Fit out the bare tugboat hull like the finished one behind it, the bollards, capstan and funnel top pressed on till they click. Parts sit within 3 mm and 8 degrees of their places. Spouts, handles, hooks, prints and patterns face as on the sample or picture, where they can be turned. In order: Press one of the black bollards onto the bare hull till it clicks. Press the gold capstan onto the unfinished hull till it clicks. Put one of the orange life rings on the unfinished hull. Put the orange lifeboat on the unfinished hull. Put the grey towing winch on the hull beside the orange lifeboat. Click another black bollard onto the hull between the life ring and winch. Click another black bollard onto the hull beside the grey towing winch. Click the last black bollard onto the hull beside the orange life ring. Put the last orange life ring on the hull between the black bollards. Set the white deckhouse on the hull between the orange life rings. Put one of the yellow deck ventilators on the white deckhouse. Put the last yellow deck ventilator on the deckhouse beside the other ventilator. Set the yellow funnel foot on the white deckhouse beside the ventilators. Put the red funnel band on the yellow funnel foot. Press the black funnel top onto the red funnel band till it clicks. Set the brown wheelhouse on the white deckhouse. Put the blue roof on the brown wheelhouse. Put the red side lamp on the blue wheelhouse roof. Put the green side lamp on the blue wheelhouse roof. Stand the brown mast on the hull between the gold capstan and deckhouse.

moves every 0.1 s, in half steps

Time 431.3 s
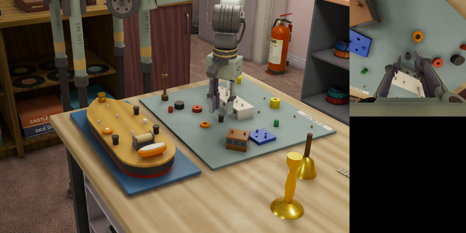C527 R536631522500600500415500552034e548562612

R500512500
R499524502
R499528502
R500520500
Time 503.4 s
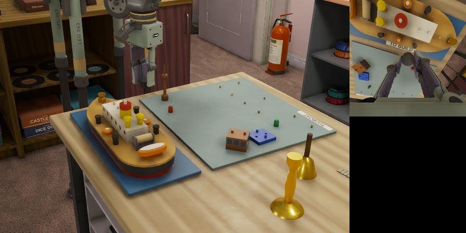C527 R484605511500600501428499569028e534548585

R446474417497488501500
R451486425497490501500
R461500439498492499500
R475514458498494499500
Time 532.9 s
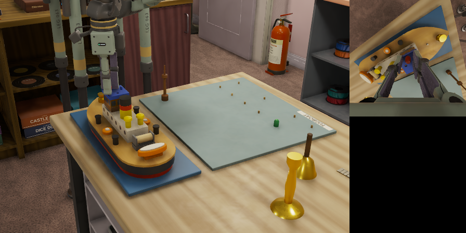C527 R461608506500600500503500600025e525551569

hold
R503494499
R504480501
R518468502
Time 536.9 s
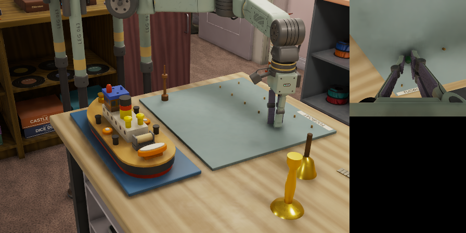C527 R573638516500600500490500599013e547575602

hold
hold
hold
hold
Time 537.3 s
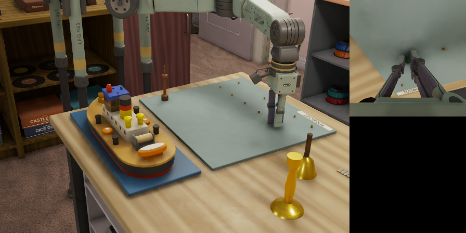C527 R573638516500600500490500599012e547575602

R500496500
R496478499
R488456500
R463440498
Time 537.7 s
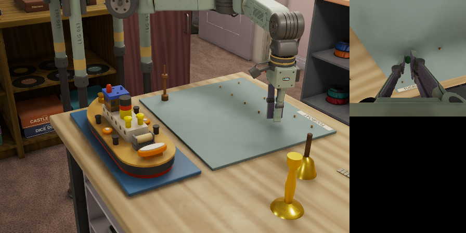C527 R572632516500600500490500599012e547573603

R436434496500502500500
R415440495
R403444494502504501500
R397450493502504501500
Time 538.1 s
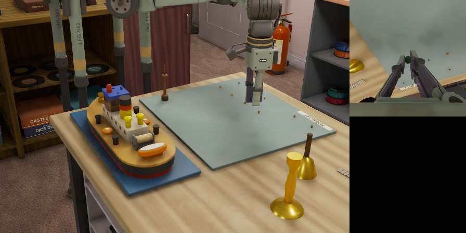C527 R554620515501600500492500600012e547566605

R393454492502504501500
R392458494502504501500
R390462493501504503500
R388464492501504503500
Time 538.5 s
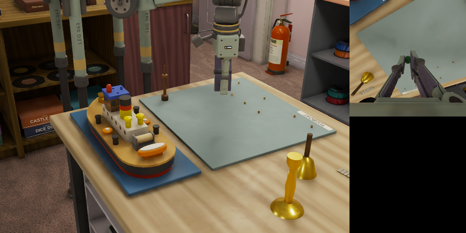C527 R532611513500600500494500600012e545560603

R390468493501504503500
R391470491500504500500
R390470493500504500500
R388472492502504501500
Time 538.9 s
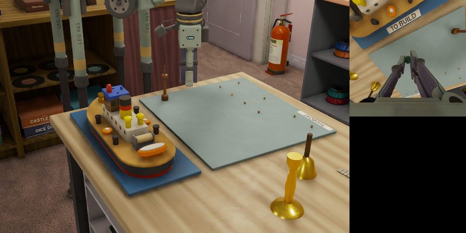C527 R509605512501600500497500600012e542555597

R390474493501504503500
R390478493499504502500
R387480493499504502500
R386484492500504500500
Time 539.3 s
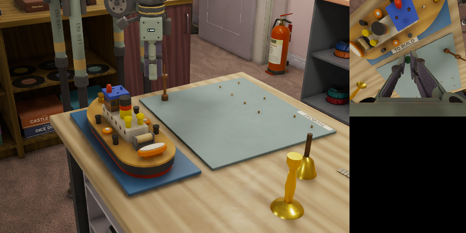C527 R486600511500600500500500600012e536551587

R395490493500504500500
R409498493500504500500
R428508496501504503500
R459520497
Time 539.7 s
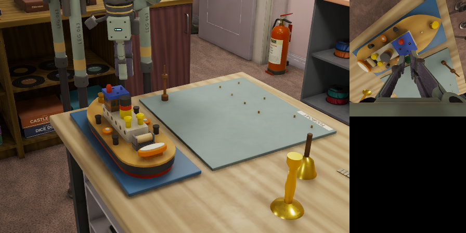C527 R469601510500600500502500600012e529548577

R482524498
R496516499
hold
hold
hold
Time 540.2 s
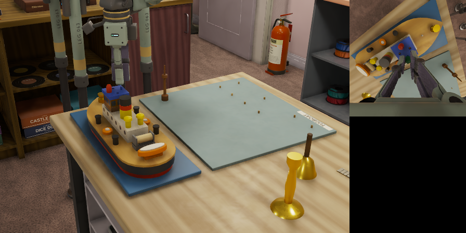C527 R468604510500600500503500600012e529550576

R501502498
R503506499
R502510501
R502510501
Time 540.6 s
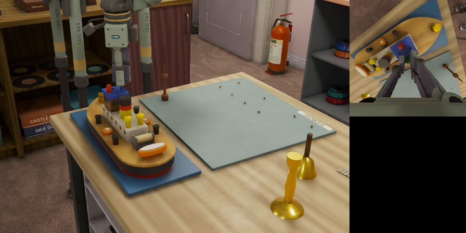C527 R468605510500600500503500600012e529550576

R500510500
R500512500
R500512500
R500512500
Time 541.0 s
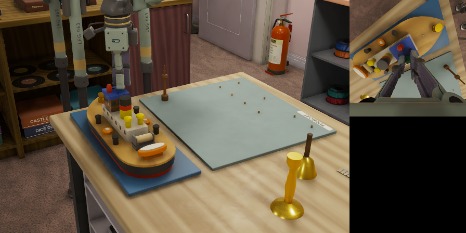C527 R468607510500600500503500600012e530551576

R500508500
hold
hold
R500502500500500500513
hold
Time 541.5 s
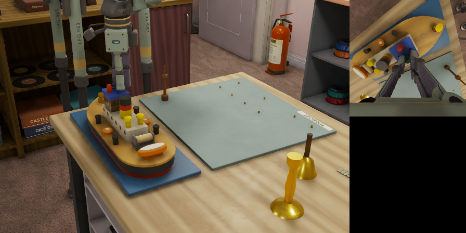C527 R468608510500600500502500600012e530552576

hold
hold
hold
hold
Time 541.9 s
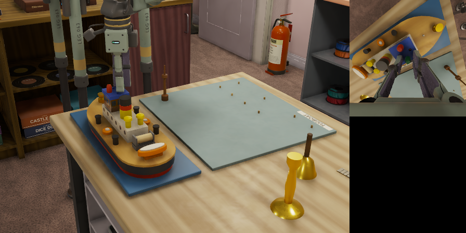C527 R468608510500600500503500600025e530552576

R500488500
R501470503
R507454514
R519448534
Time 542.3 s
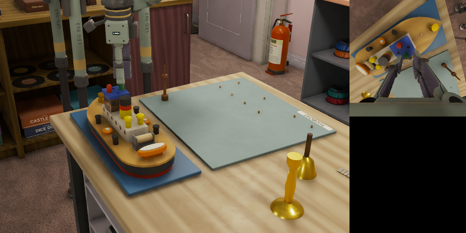C527 R469601512500600500502500600025e530549577

R532452557500500500510
R542466578
R549482589
R550494592
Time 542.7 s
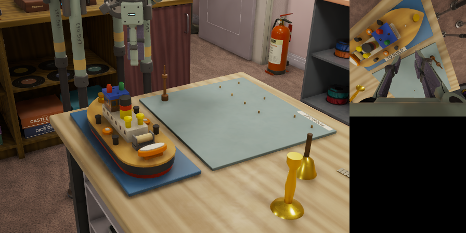C527 R478595527500600499502501600035e537547592

R550504592
R552512596
R552518593
R549526589
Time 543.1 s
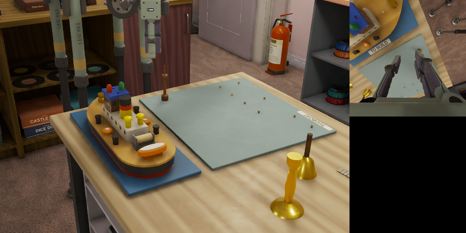C527 R488598546500600499502501600035e545551613

R543534581
R536540566
R524542547
R512538525
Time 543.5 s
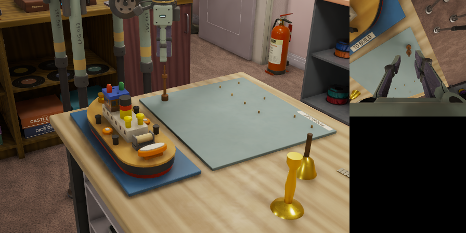C527 R495606559499600499502501600035e548559630

R503526507
hold
hold
hold
R500512500
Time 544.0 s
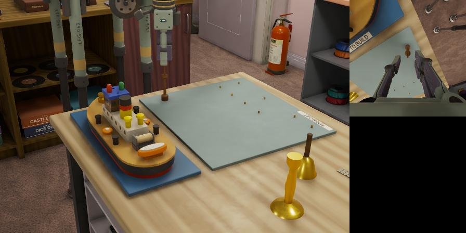C527 R495608559500600500503500600035e548561631

R500526500
R500538500
R500544500
R500544500
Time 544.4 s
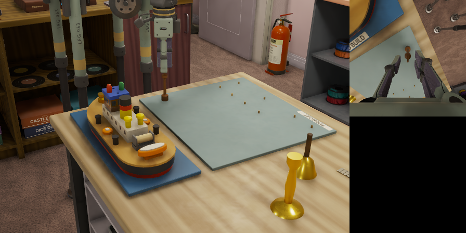C527 R495614559500600500503500600035e549564631

R500540500
R500528500
R500520500
R500510500
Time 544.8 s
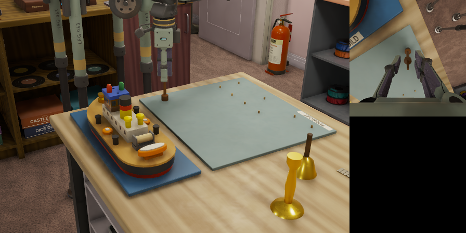C527 R495621559500600500503500600035e549567631

hold
hold
R500500500500500500474
hold
hold
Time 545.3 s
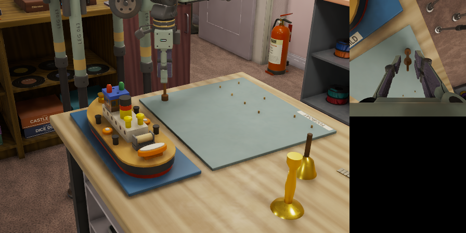C527 R495622559500600500503500600031e549567631

hold
hold
hold
hold
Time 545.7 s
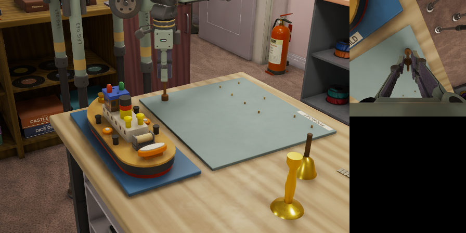C527 R495622559500600500503500600015e549567631

hold
R499496497
R498478496
R491458492
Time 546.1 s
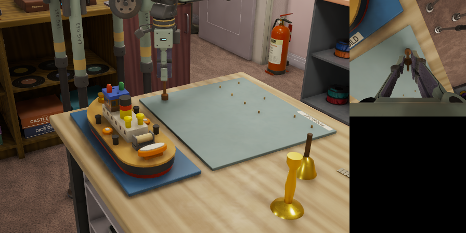C527 R495620558500600500503500600015e549566630

R471448474
R450444453
R432450436
R421454427500500500500
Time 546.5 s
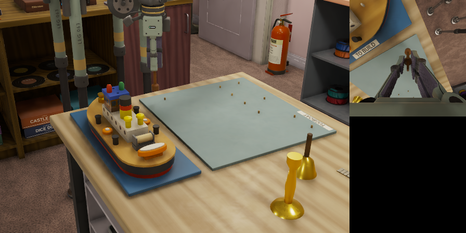C527 R486609550500600500503500600015e547558616

R418462425
R414468420
R414478420
R418486425
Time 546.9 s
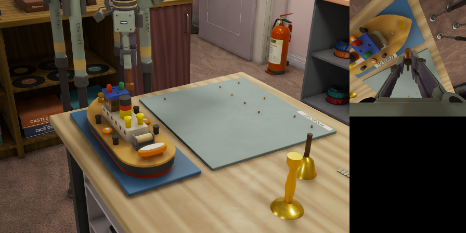C527 R468603534500600501502499600015e538549591

R430500435
R442512446
R466526468
R485530486
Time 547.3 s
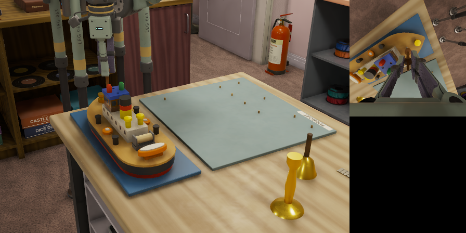C527 R457603524500600501502499600015e529548577

R499522497
hold
hold
hold
R500502500
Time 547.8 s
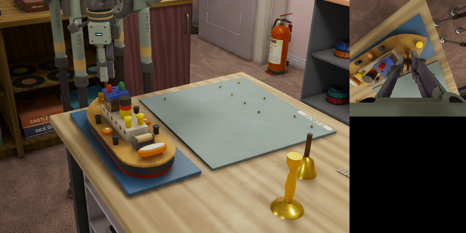C527 R456607523500600500502500600015e529549576

R498506499
R498510499
R498510499
R500510500
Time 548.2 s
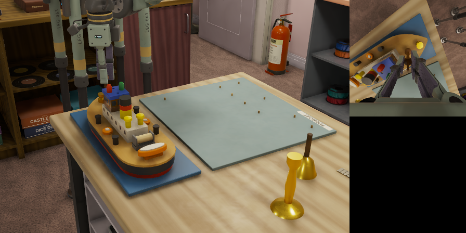C527 R456608523500600500502500600015e529550576

R500510500
R500512500
R500512500
R500508500
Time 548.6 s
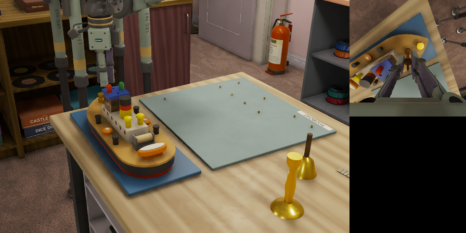C527 R456611523500600500502500600015e529551576

hold
hold
R500502500500500500514
hold
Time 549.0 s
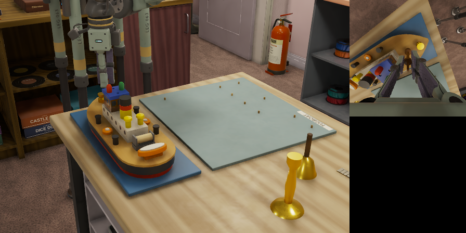C527 R456611523500600500502500600019e529551576

hold
hold
hold
hold
R500490500
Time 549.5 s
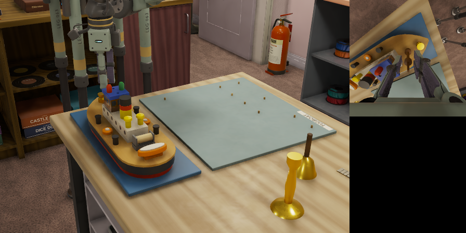C527 R456611523500600500502500600029e529551575

R500472500
R500450500
R500430500
R500422500
